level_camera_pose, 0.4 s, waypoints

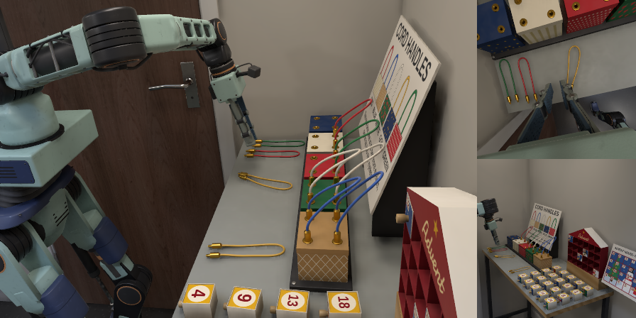R -20 473 1058, 26 97 -5, -17 0 -99, 20. Base. Camera 584, -5 45 89, 99 11 0
R495618515526597495483500401020 B500500500

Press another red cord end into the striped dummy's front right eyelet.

R492629537493600501483500401020
